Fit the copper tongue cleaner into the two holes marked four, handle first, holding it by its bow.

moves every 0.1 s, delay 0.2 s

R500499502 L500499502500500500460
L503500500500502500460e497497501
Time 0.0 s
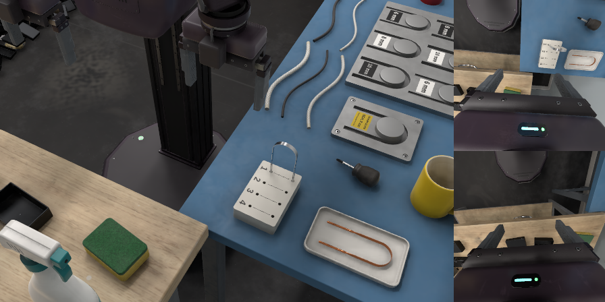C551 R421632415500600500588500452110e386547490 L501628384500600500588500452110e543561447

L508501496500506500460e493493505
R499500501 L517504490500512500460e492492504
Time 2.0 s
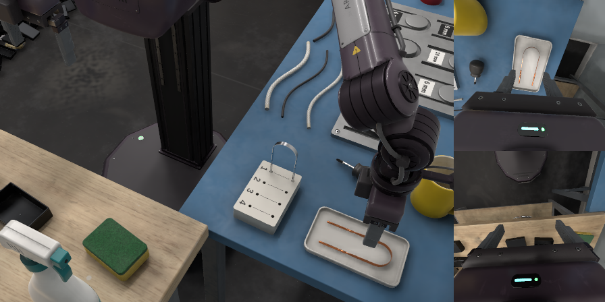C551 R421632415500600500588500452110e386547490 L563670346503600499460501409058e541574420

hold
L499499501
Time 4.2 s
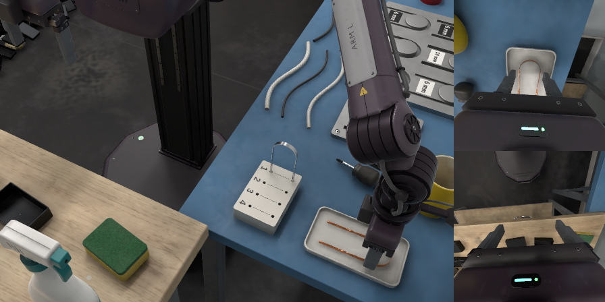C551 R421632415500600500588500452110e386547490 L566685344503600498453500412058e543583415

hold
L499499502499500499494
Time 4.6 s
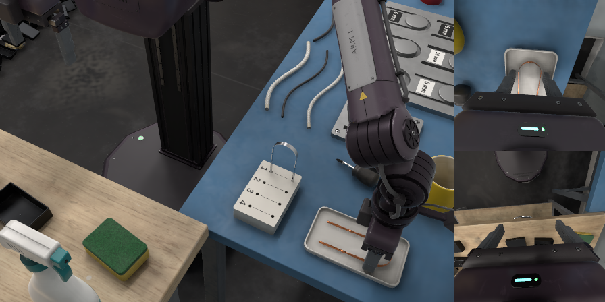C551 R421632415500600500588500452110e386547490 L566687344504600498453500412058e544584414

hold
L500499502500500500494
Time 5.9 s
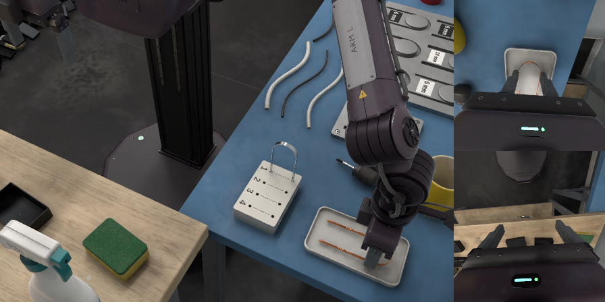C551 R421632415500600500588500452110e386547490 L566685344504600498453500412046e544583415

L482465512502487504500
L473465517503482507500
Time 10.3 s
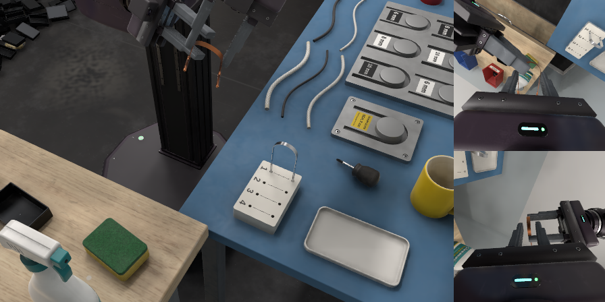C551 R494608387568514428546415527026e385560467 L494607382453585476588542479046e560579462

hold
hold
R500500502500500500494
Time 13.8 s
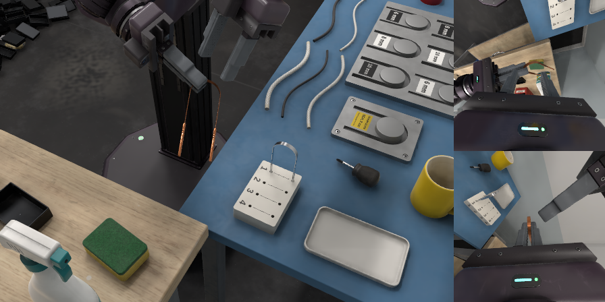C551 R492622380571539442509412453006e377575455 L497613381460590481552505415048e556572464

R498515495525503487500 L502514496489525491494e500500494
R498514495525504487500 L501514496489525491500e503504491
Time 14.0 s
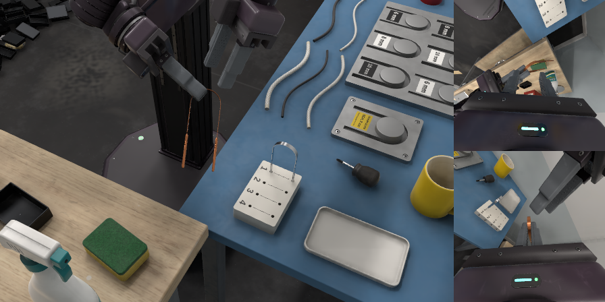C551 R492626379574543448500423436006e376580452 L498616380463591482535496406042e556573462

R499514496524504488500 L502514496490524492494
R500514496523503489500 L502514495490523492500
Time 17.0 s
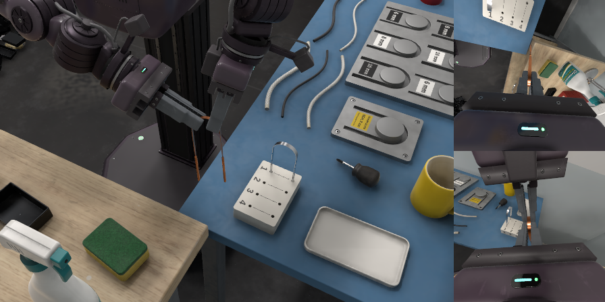C551 R492635375583545467479471407006e374599445 L496636373469593478479471407007e559578454

hold
hold
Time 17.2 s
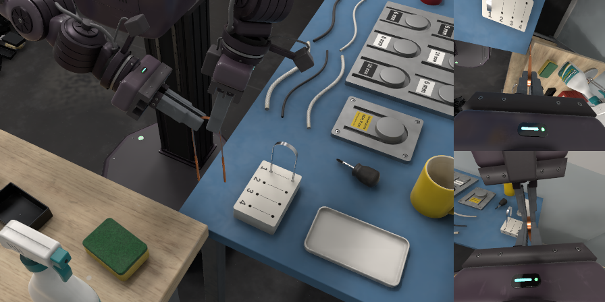C551 R492635375583545467479471407006e374599445 L496636373469593478479471407007e559578454

hold
R500499501500500500520
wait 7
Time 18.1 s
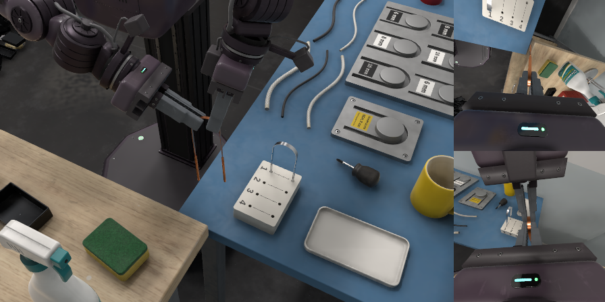C551 R492635375583545467479471407006e374599445 L496636373469593478480471407006e559578454

R500500502 L500499501
hold
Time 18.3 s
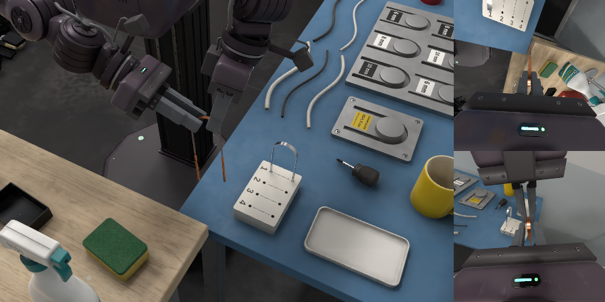C551 R492635375583545467479471407025e374599445 L496636374469593478479471407006e559578454

R497498503
R492495505
R484490508 L502500500501501500500
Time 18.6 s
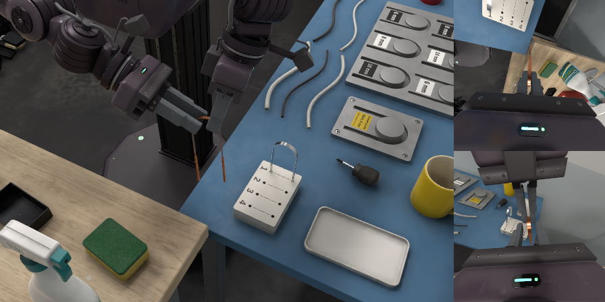C551 R492636375583545467479471407026e374599445 L496636373469593478479471407006e559578454

R477485512 L508502497503503500500
R471481513 L517505492507507501500
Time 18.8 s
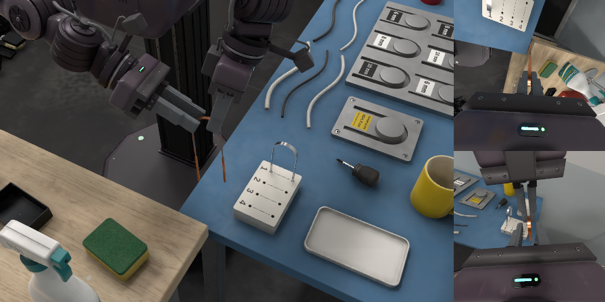C551 R490635375583545467478471407026e372598446 L496636373469593478479471407006e559578454

R469479514 L527508486511511501500
R473482513e479489516 L533511482513513501500
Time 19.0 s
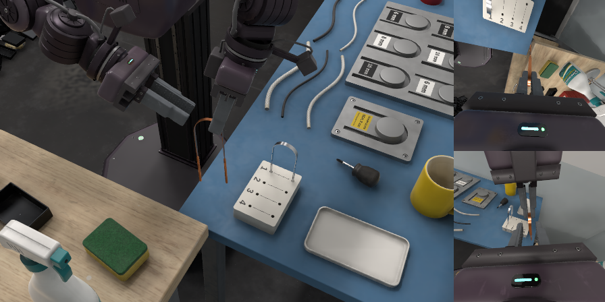C551 R485632378583545467478471407026e367597448 L498637372469593481477473406006e558577453

R482487509500500500500 L534512482513513501500
R489491506 L532512484512512501500e467484455
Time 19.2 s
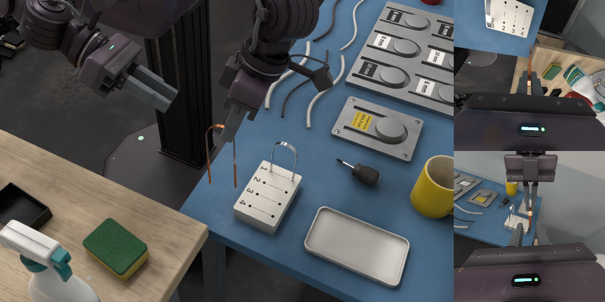C551 R479627380583544467478471407026e361595452 L504639369467594491470481407006e555574448

R495495504 L526514488510510500500e470492458
R498498503 L518516492507507500500
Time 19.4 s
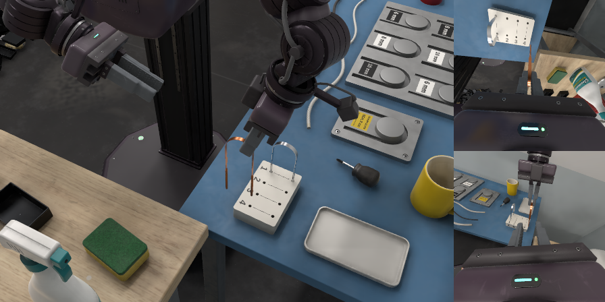C551 R474624382583544467478471407026e357592456 L513642364465593508459492409006e545567435

L509514497
L503509501500501500500
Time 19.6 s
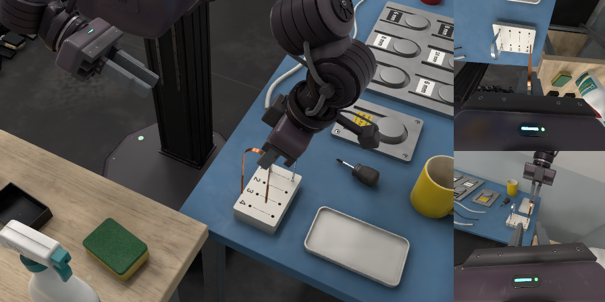C551 R473623383583545467478471407026e356592456 L518646361466592517452499412006e540567428

hold
L500500502
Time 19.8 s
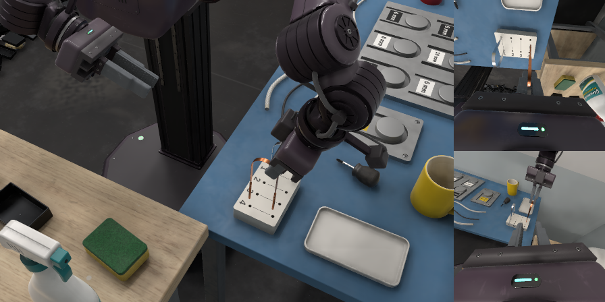C551 R473623382583545467478471407026e356592456 L520648360466592519451500413006e540567427

hold
hold
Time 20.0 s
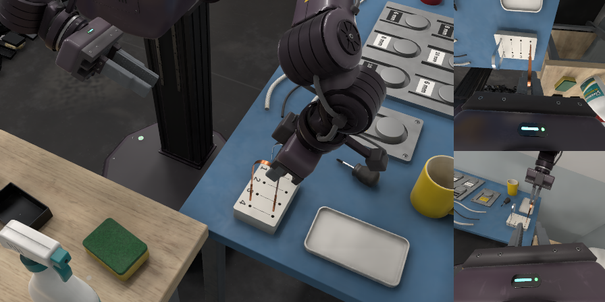C551 R473623383583545467478471407026e356592456 L520649361466592519451499413006e540568427

hold
hold
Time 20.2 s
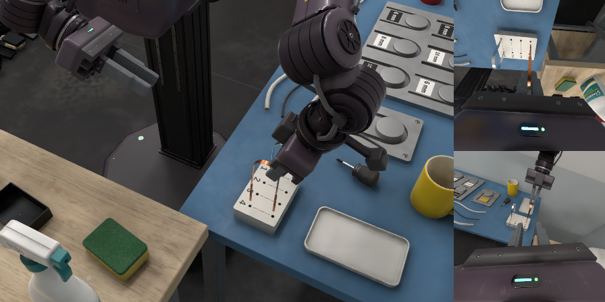C551 R473623383583545467478471407026e356592456 L520649360466592519451500413006e540568426

L499500502
L499502502
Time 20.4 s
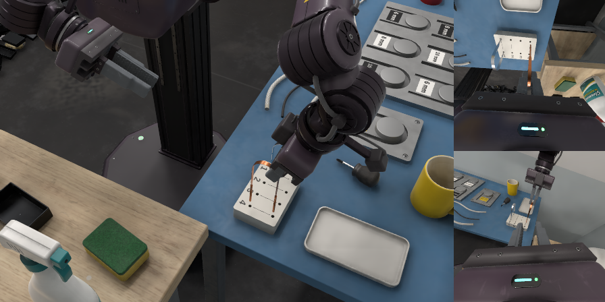C551 R473623383583545467478471407026e356592456 L520649360466592519451500413006e540568426

L499505502500500499500
L500507502
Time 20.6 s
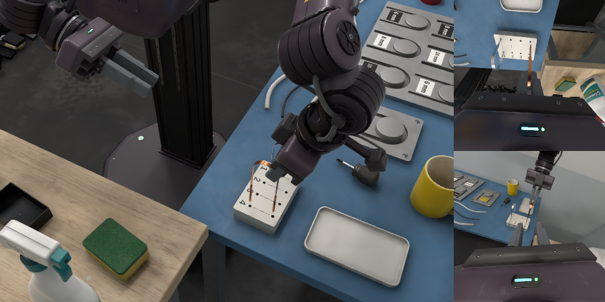C551 R473623383583545467478471407026e356592456 L520650360466592519451500413006e541568426

L500507502
L499506502
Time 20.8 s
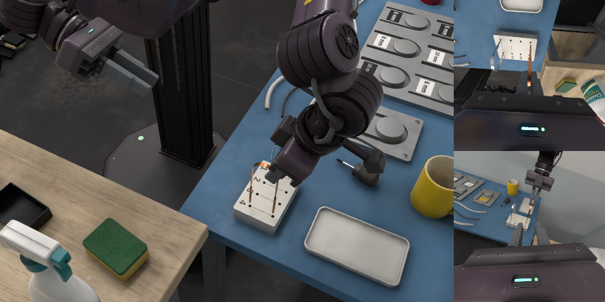C551 R473623383583545467478471407026e356592456 L520652360467592519451500413006e541569426

L499505502
L500505502
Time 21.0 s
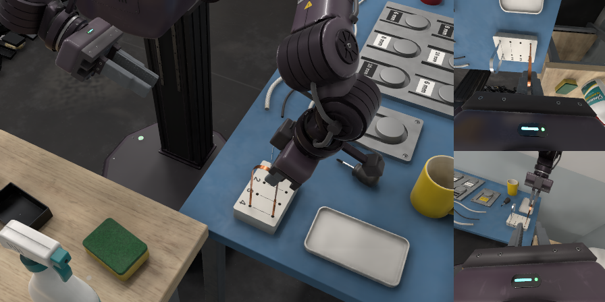C551 R473623383583545467478471407026e356592456 L520653361467592519451500413006e541569426

L500506502
L499508502
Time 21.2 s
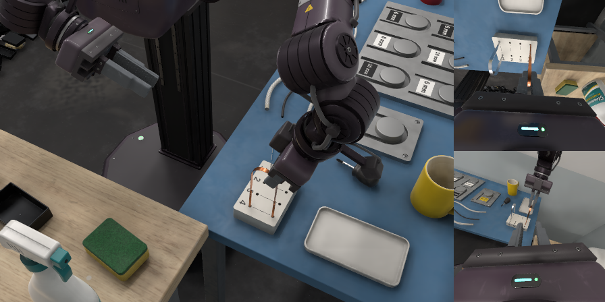C551 R473623383583545467478471407026e356592456 L520654361467592519451500413006e542570426

L499509502
L500509501
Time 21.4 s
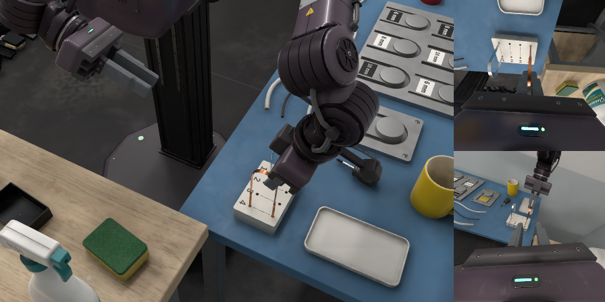C551 R473623383583545467478471407026e356592456 L520656361467592519451500413006e543571426

L500507502
L500504502
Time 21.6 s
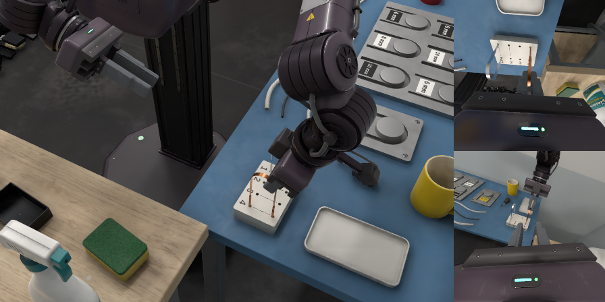C551 R473623383583545467478471407026e356592456 L520659361467592519451500413006e544573425

hold
L500500501
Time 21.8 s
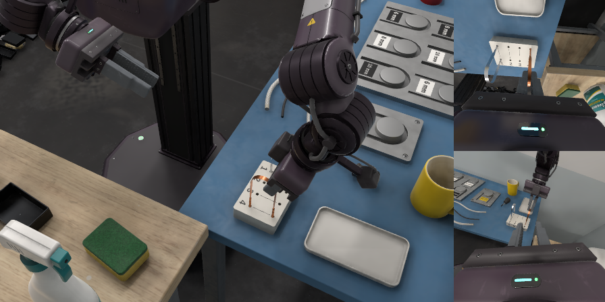C551 R473623383583545467478471407026e356592456 L520660361467592519451500413006e544573425

hold
hold
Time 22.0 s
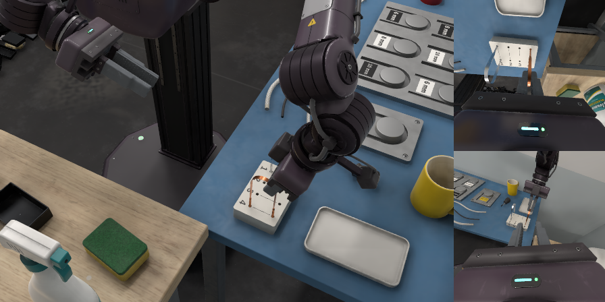C551 R473623383583545467478471407026e356592456 L520660361467592519451500413006e544573425

L499500502499500499519
hold
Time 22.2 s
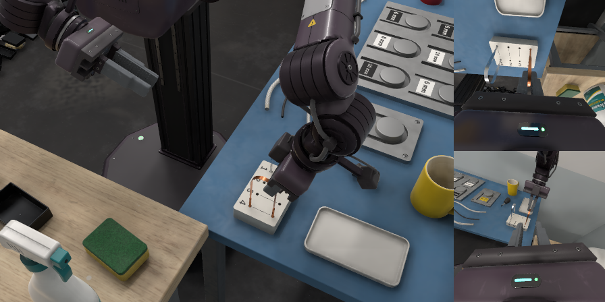C551 R473623383583544467478471407026e356592456 L520660361466592519451500413006e544573424

hold
L500500501500500500500
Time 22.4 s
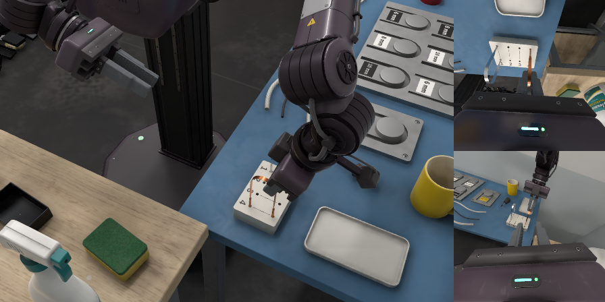C551 R473623383583545467478471407026e356592456 L520660361467593519451500413006e544573425

hold
hold
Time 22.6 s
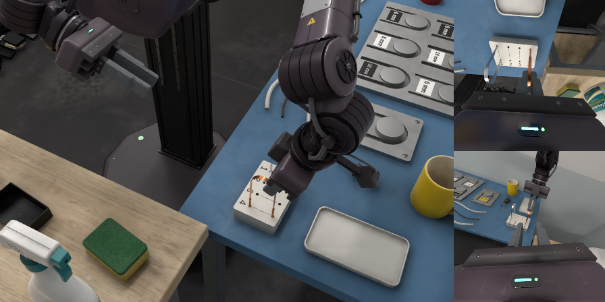C551 R473623383583545467478471407026e356592456 L520660361467593519451500413012e544573425

hold
hold
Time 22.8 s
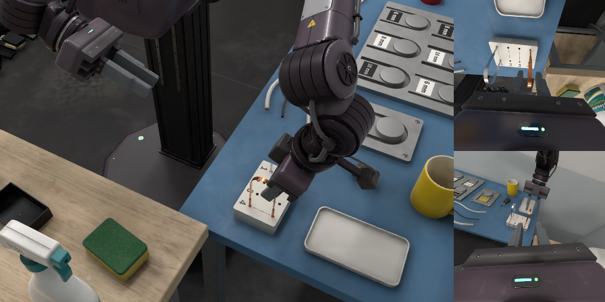C551 R473623383583545467478471407026e356592456 L520660360467592519451500413025e544573425

L501496502
L502491500
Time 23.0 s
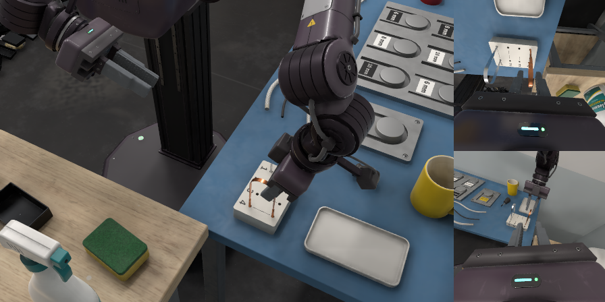C551 R473623383583545467478471407026e356592456 L520660361467593519451500413025e544573425

L505483498
L507475497
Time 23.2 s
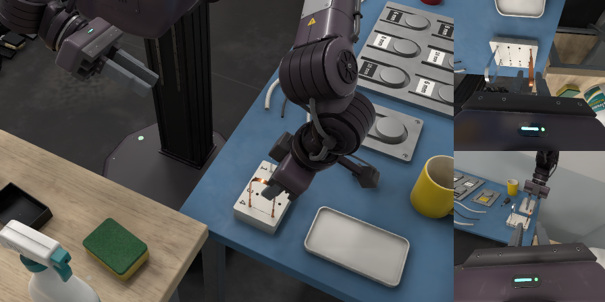C551 R473623383583545467478471407026e356592456 L520659360467593519451500413025e544572425

L508467497
L507463497
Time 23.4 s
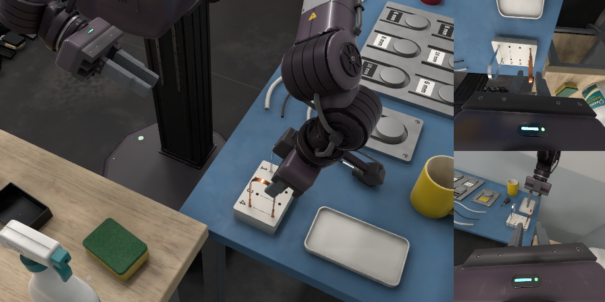C551 R473623383583545467478471407026e356592456 L522654359467593519451500413025e541570425

L505467498
L504476500
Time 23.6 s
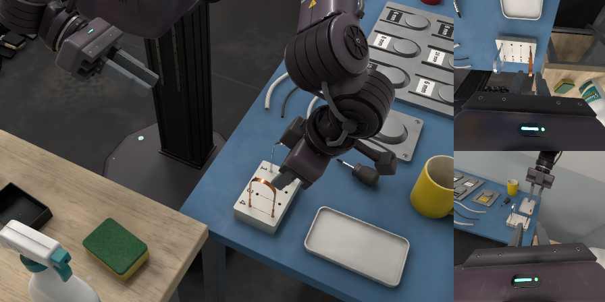C551 R473623383583545467478471407026e356592456 L523648358467593519451500413025e539567425

L502485501
L501494501
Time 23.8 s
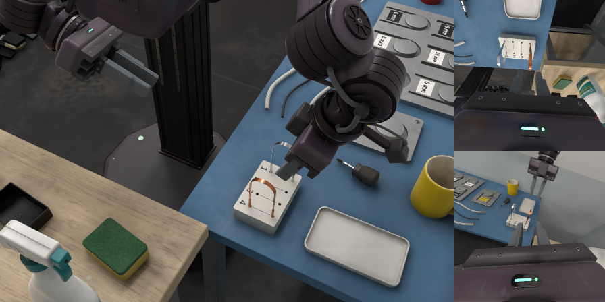C551 R473623383583544467478471407026e356592456 L524641358467593518451500413025e534564425

hold
hold
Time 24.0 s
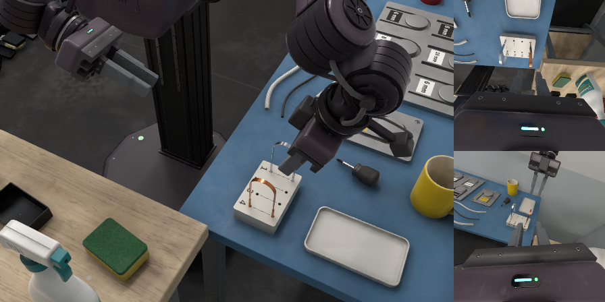C551 R473623383583545467478471407026e356592456 L525639358467593518451500413025e531562425

L499499502
hold
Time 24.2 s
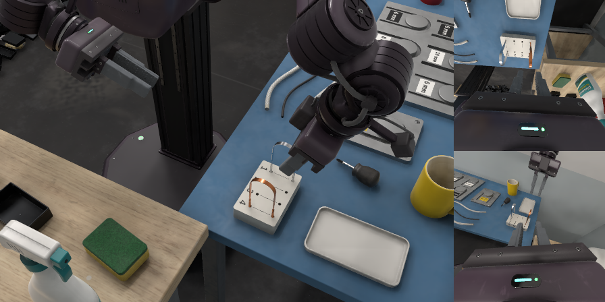C551 R473623383583545467478471407026e356592456 L525639358467593519451500413025e531562425

hold
hold
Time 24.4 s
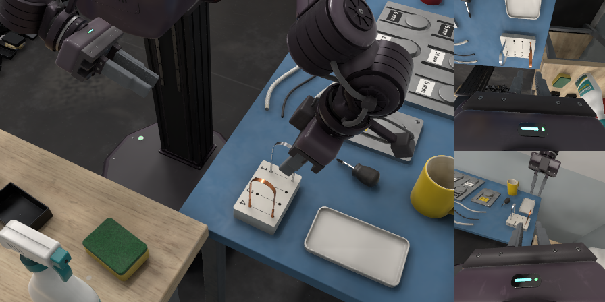C551 R473623383583545467478471407026e356592456 L525639358467593519451500413025e531562425

hold
hold
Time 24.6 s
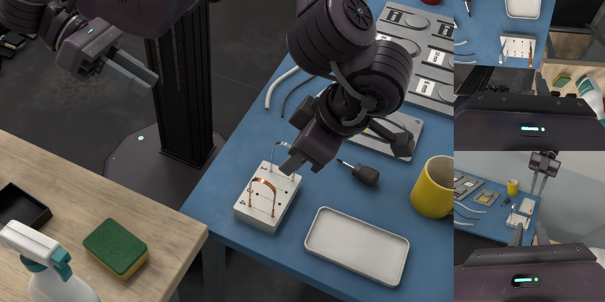C551 R473623383583545467478471407026e356592456 L525639358467593519451500413025e531562425

hold
hold
